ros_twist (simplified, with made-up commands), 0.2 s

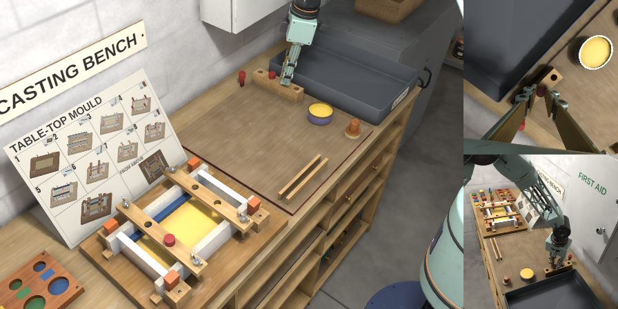R 804 -148 88, 12 9 -99, -59 81 0, 24. Camera 85 977 996, 47 -54 -70, -76 -65 0

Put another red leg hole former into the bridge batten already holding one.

twist: {linear: {x: 0.001, y: 0.000, z: 0.080}, angular: {x: 0.00, y: 0.00, z: 0.00}}
gripper: {position: 0.019}
